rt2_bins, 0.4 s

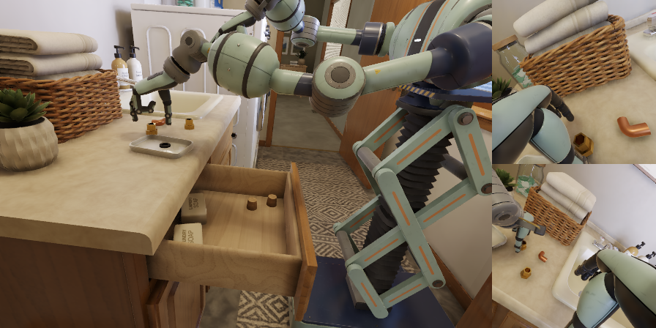R 633 -5 358, 0 0 -100, 100 0 0, 96, tips 15 -12 123, 21 106 124, 4 106 125, -13 107 122. L 811 177 213, 13 -14 -98, -96 -28 -9, 46, tips 15 -4 126, 15 -87 126, 6 -43 74, -10 -40 66. Camera 511 805 403, 6 -90 -42, -99 -10 7

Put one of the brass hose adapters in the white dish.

0 128 128 128 128 128 128 0 128 128 128 128 128 128 128 128 128 128 128 128 130 126 116 128 128 128 167 128 121 128 128 135 128 128 128 128 128 128 128
